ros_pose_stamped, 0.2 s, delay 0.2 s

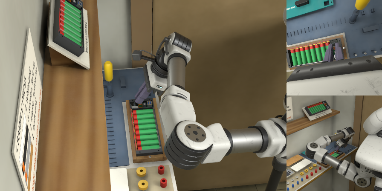R 583 -342 54, 49 -11 -86, -21 -98 0, 9. Camera 899 635 1021, -23 -69 -68, -95 32 0
pose: {position: {x: 0.5831, y: -0.3423, z: 0.0544}, orientation: {x: 0.960, y: -0.101, z: 0.258, w: 0.029}}
gripper: {position: 0.0090}

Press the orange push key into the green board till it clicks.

pose: {position: {x: 0.5833, y: -0.3423, z: 0.0444}, orientation: {x: 0.960, y: -0.101, z: 0.258, w: 0.029}}
gripper: {position: 0.0080}
